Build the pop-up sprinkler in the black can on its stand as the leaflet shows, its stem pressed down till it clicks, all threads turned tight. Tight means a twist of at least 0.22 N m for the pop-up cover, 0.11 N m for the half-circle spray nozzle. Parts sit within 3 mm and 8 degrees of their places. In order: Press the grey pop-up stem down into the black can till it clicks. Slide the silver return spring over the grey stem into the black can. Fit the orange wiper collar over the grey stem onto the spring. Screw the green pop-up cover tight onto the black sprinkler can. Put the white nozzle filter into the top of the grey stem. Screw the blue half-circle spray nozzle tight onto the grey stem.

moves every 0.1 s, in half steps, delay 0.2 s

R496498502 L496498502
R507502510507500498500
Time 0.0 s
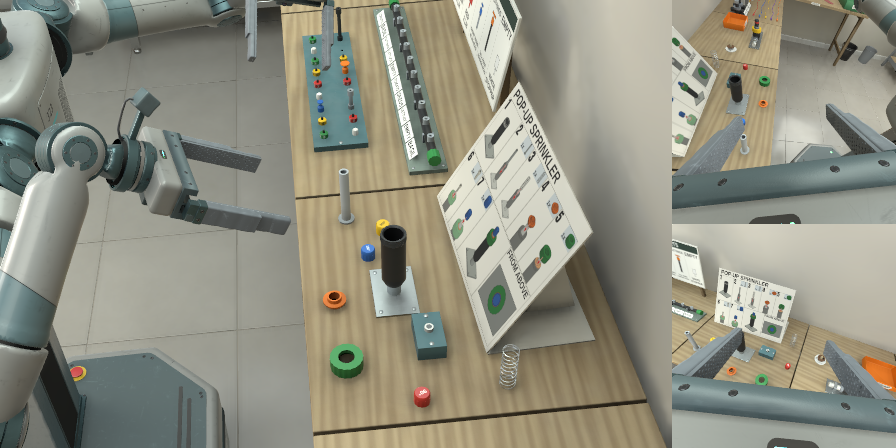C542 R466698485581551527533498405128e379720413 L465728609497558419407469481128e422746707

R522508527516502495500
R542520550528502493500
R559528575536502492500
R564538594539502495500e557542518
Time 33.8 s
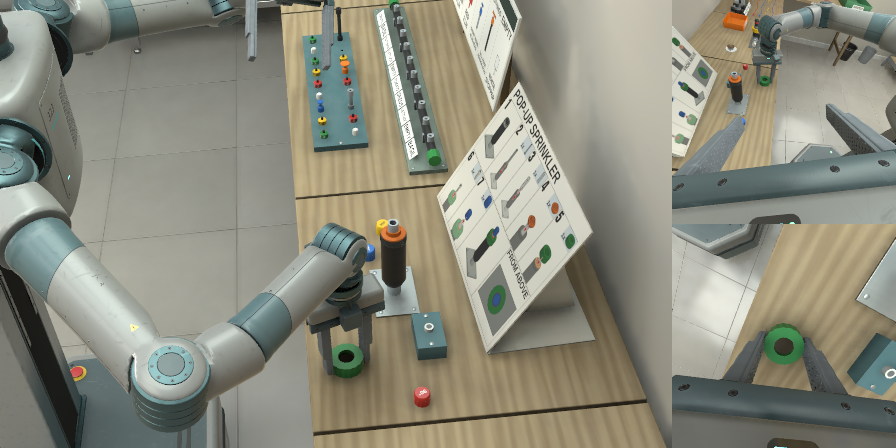C542 R486812504500600500593500538056e429741441 L465727609497558419407469481128e422746707

R518384542500462500500
R524380554500460500500
R532384567500460500500
R537388573500460500500
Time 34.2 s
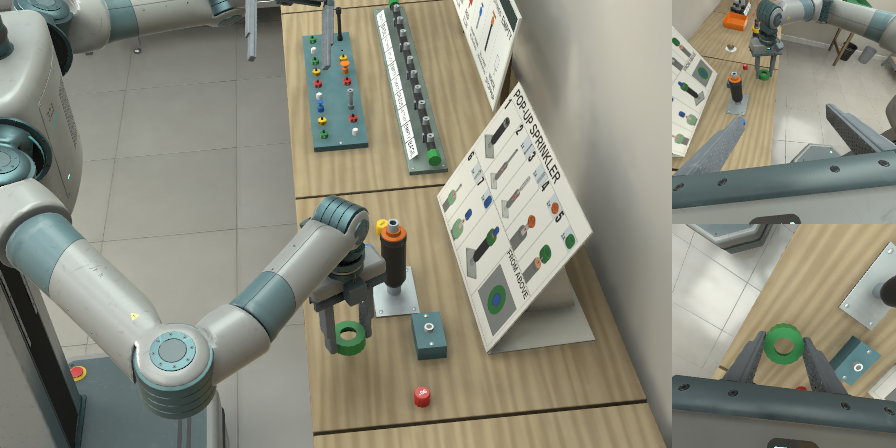C542 R488798507500600500586500551056e432735443 L465727609497558419407469481128e422746707

R541396582500458500500
R542402587500458500500e567434586
R545410592500456500500e563428588
R546416595500456500500e559418595
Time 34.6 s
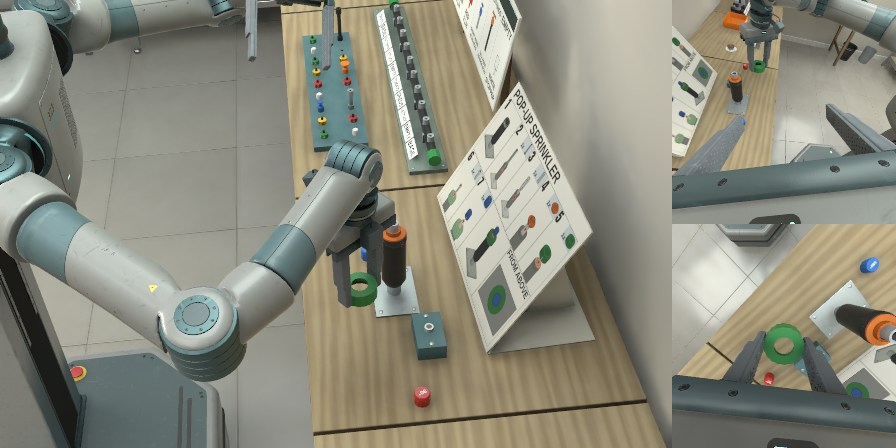C542 R494780518500600500572500569056e442727453 L465727609497558419407469481128e422746707

R545432592500454500500e551430594
R543446588501454498500e544442591
R537470576501454498500
R530490563501454498500
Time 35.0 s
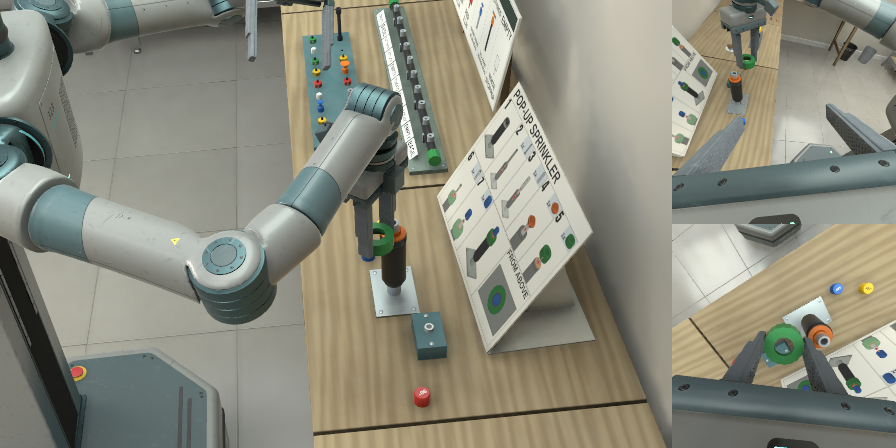C542 R502766533499600500552501585056e452715467 L465728609497558419407469481128e422746707

R521508541501458498500
R512520524500462497500
R506518509500454500500
R500512503500442500500
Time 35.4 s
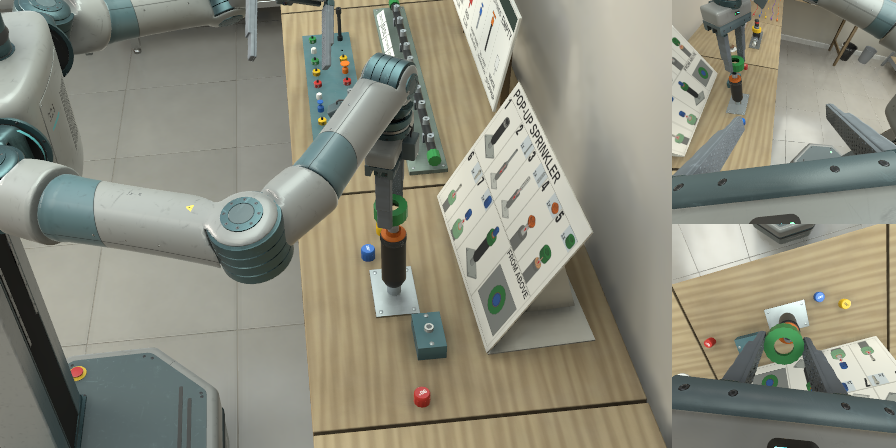C542 R508763545499600500529500596056e457711478 L465727609497558418407469482128e423746707

R499502502500430500500
R497500500501430498500
R497498500500448500500
R497498498500472500500
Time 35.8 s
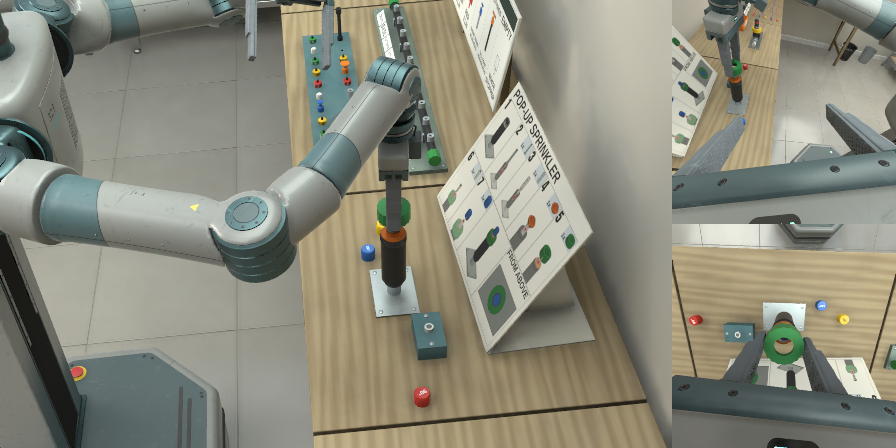C542 R509766546500600500494500600056e457712480 L465727609497558418407469482128e423746707

hold
hold
hold
hold
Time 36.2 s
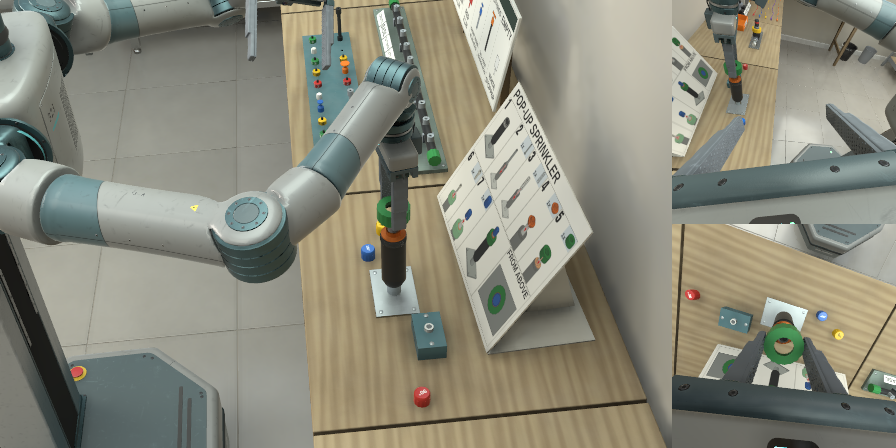C542 R509766546500600500476500597056e457712480 L465727609497558418407469482128e423746707

hold
R498510499
R497522498
R497532498
R497536498
R497536500
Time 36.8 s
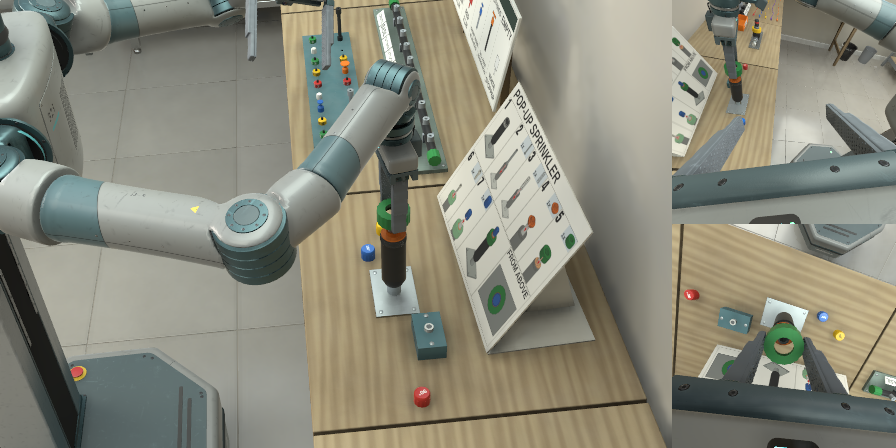C542 R508768546500600500476500597056e457713479 L465727609497558418407469482128e423746707

R497536500
R497534500
R498532499
R497522498
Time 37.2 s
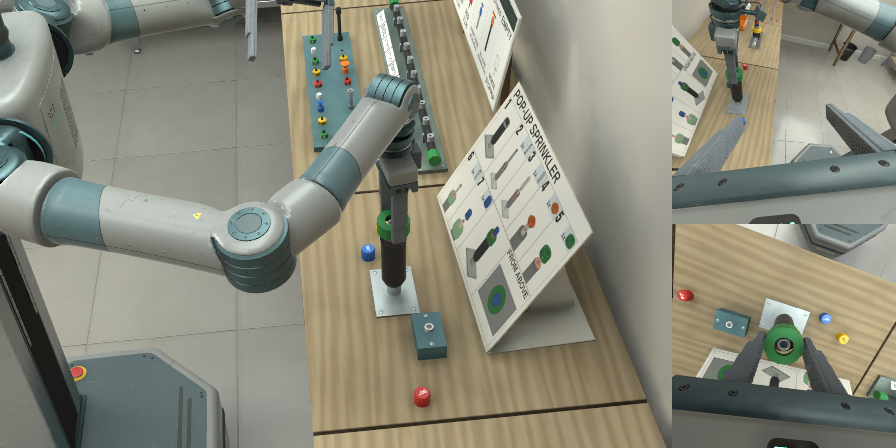C542 R508774546500600500476500597056e457716479 L465727609497558418407469482128e423746707

hold
hold
hold
R497504500500544500500
R497506500500588500500
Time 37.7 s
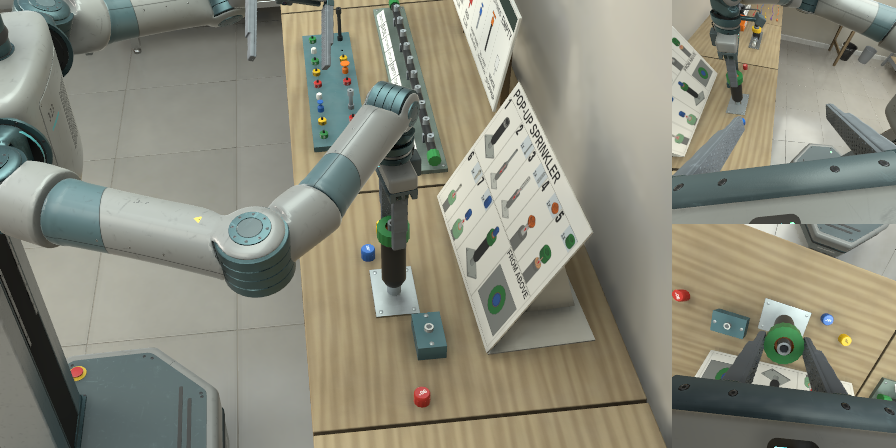C542 R508777546500600500477500597056e457718479 L465727609497558418407469482128e423746707

R497506500501626498500
R497506500501640498500
R497506500501644498500
R497506500500644500500
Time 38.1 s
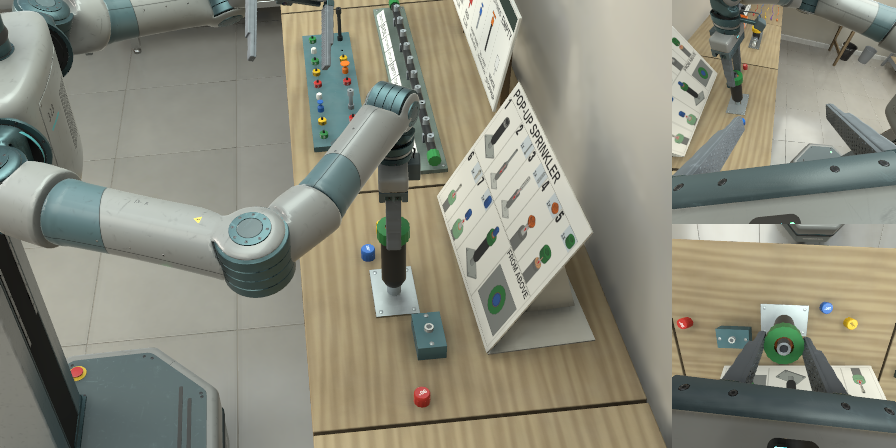C542 R509777546500600500513500599056e457719479 L465727609497558418407469482128e423746707

R497506500500644500500
R497506500501644498500
R497506500501644498500
R497506500501644498500
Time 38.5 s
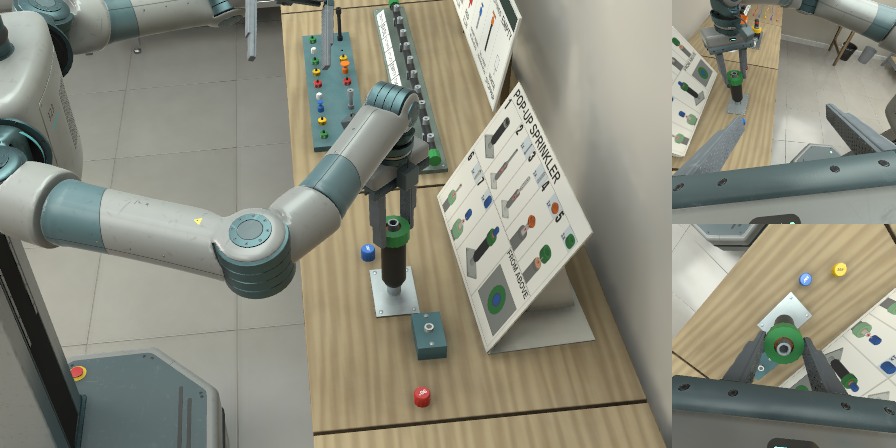C542 R508777546500600499580500560056e457719479 L465727609497558419407469482128e423746707

R497506500501644498500
R497506500501644498500e500502500
R497506500501644498500
R499506502500644500500
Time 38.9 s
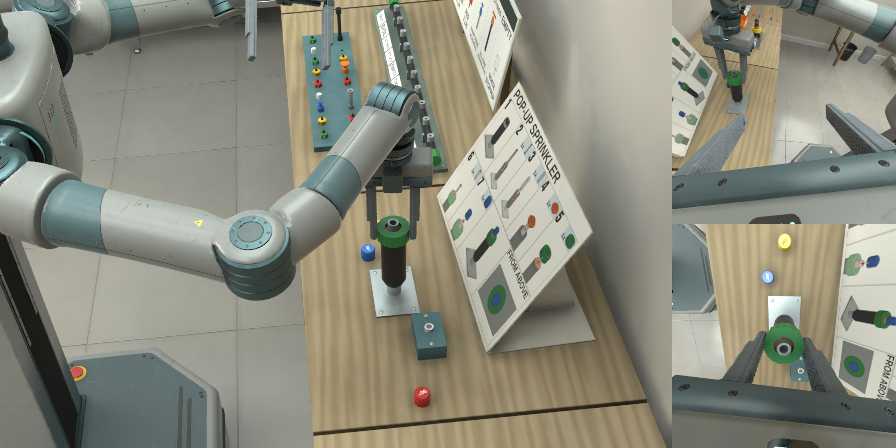C542 R508777546500600500599500484056e457720479 L465727609497558418407469482128e423746707

R499506502500644500500
R499506502498644499500
R500506500498644499500
R498506499498644499500
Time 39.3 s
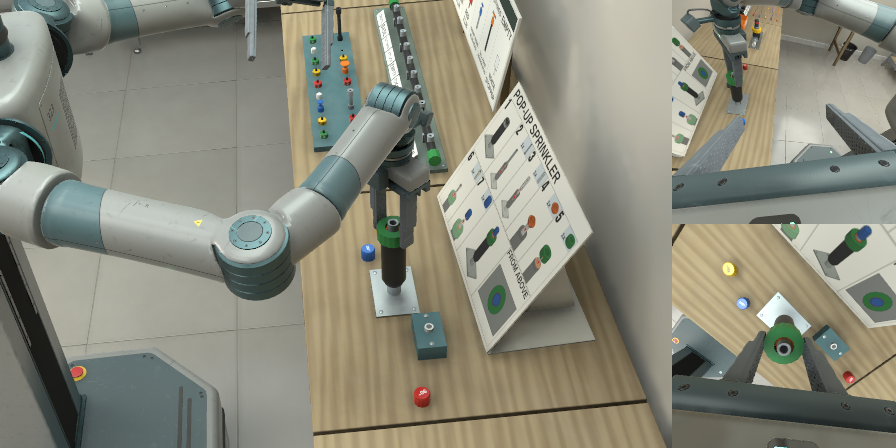C542 R508777546500600500557500418056e457720479 L465727609497558418407469482128e423746707

R498506499498644499500
R498506499500644500500
R498506499500644500500
R498506499500644500500
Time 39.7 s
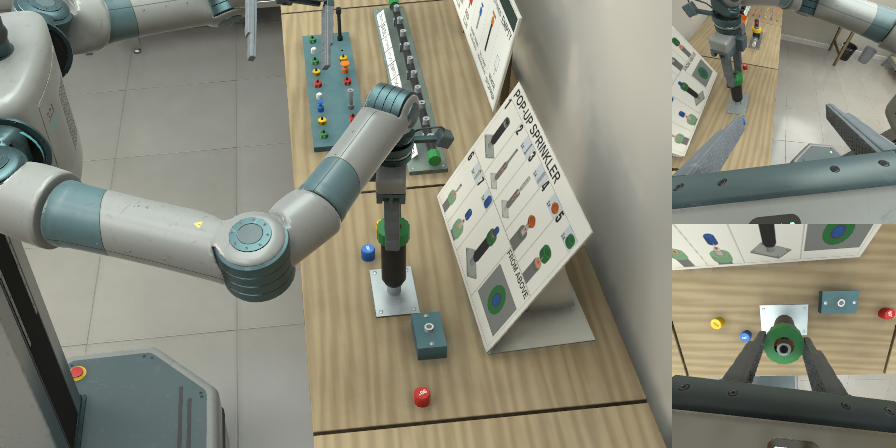C542 R508777546500600500481500402056e457721479 L465727609497558418407469482128e423746707

R498506499500646500500
R498506499500646500500
R498506499500644500500
R498506499500636500500
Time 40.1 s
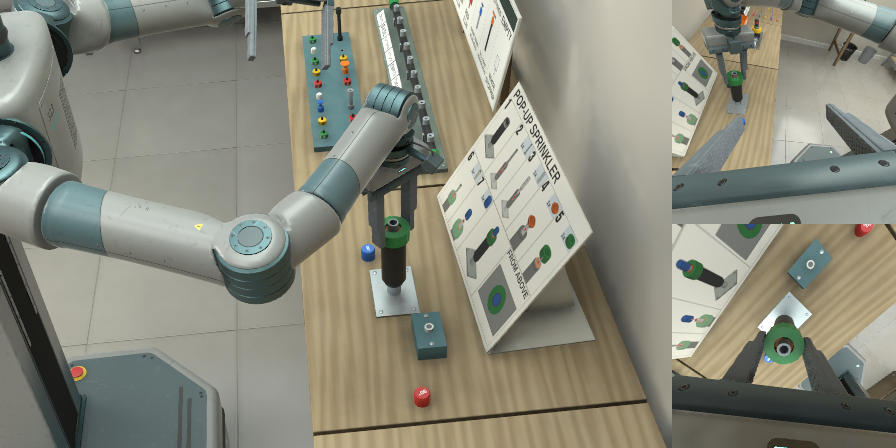C542 R508777546500600500416500445056e457722479 L465727609497558418407469481128e423746707

R498506499500600500500
hold
hold
hold
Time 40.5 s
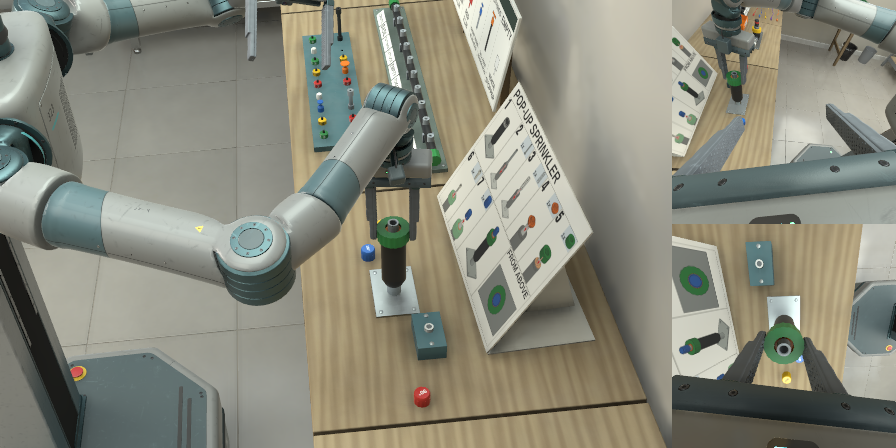C542 R508777546501600500401500517056e457723479 L465727609497558418407469482128e423746707

hold
hold
R498504499499502502513
hold
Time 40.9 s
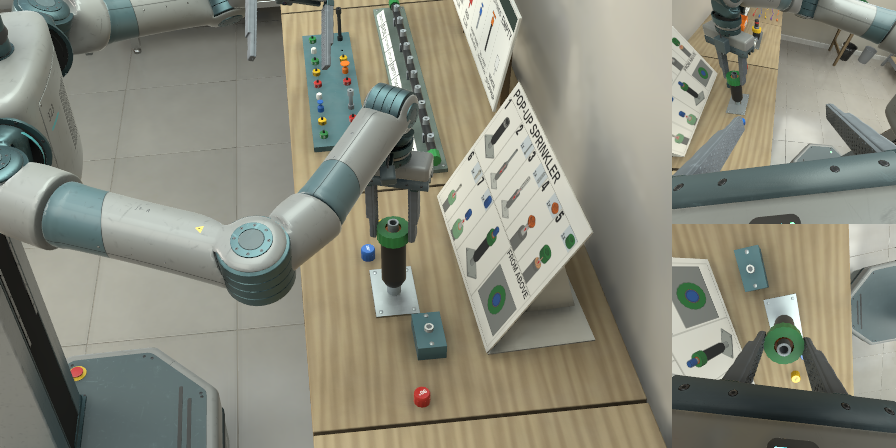C542 R508777546501600500403500526056e457723479 L465727609497558418407469482128e423746707

hold
hold
R496496499501476498500
R496496499501436498500 L496498499
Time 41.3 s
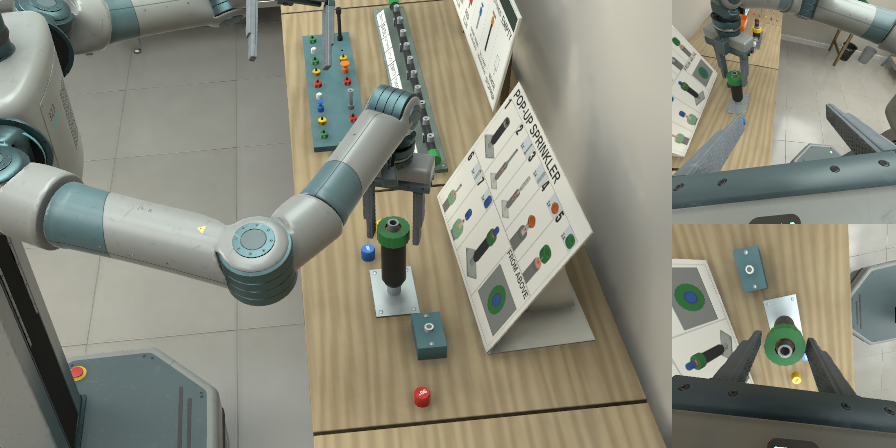C542 R509778546500600499404500527069e457723479 L466728609497558418407469482128e423746707

R497498500500396500500
R498498499500374500500
R498498499500366500500
R498498499500364500500
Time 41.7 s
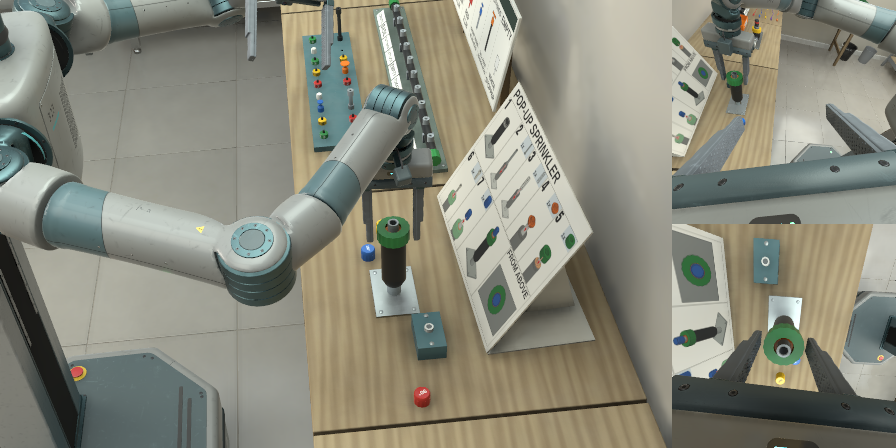C542 R508778546500600500400500491069e457723479 L465727609497558418407469481128e423746707

R497498500500362500500
R497498500500362500500
R497498500500362500500
R497498500500364500500
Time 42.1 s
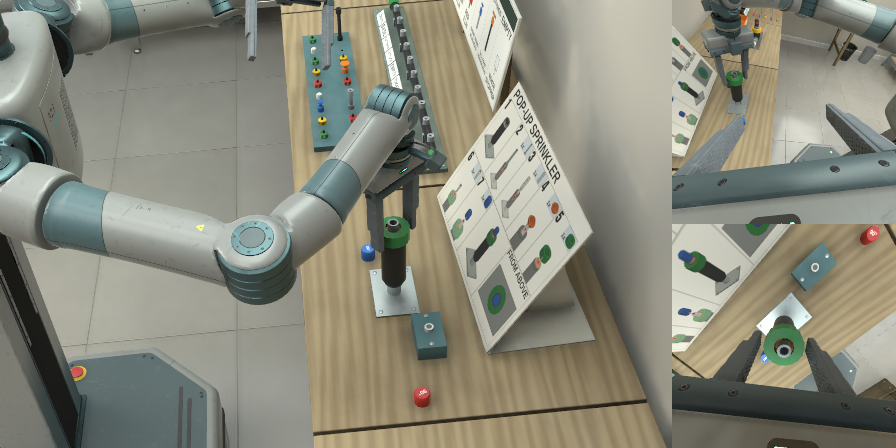C542 R509778546500600500435500424069e457722479 L465727609497558418407469482128e422746707

R498498499500364500500
R498498499500364500500
R498496499500364500500
R498496499500362500500
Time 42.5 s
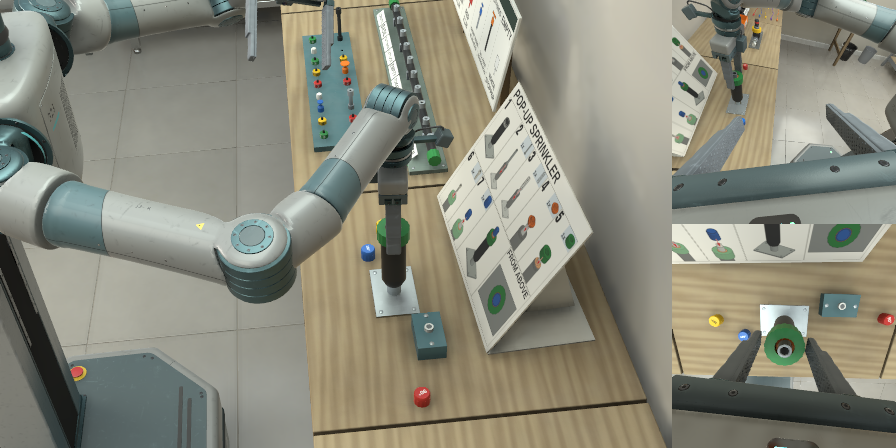C542 R509778546500600500506500400069e457722479 L465728609497558418407469482128e422746707

R497496500500362500500
R497498500500362500500
R497498500500364500500e502490504
R498498499500364500500
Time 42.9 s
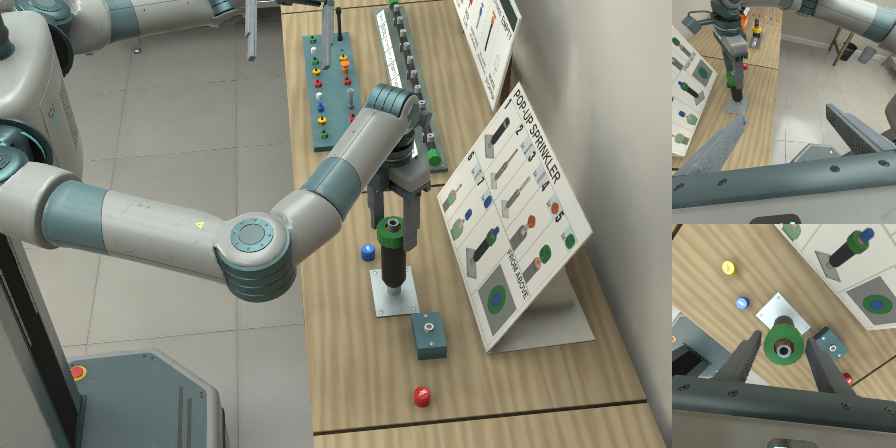C542 R509778546500600500574500433069e457721479 L465728609497558418407469482128e422746707

R498496499500364500500
R497498498500364500500
R498498499500362500500
R498498499500362500500
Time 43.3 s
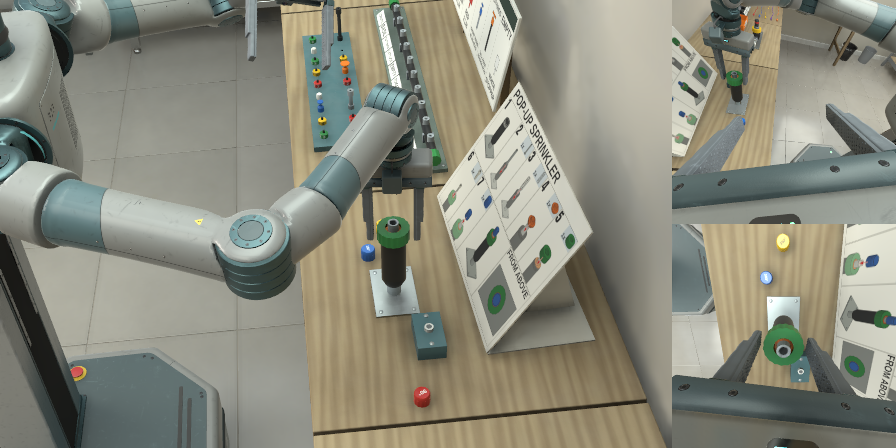C542 R509778546500600500600500503069e457720479 L465727609497558418407469482128e422746707

R497498500499362502500
R497498500499364502500
R497498500500364500500
R498496499500364500500
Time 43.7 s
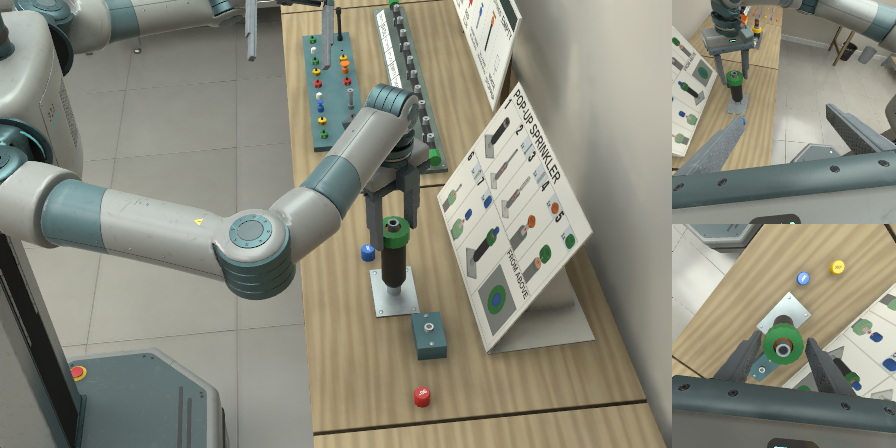C542 R509778546500600500570500572069e457719478 L465728609497558418407469482128e422746707

R498496499500362500500
R498496499500362500500
R497498500500386500500
R497498500500428500500
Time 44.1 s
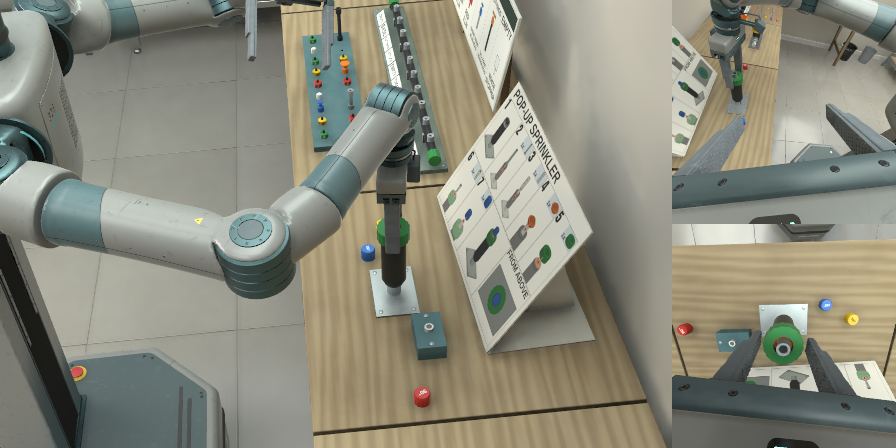C542 R509777546500600500500500600069e457719478 L465728609497558418407469482128e422746707

hold
hold
R498498499500498500500
hold
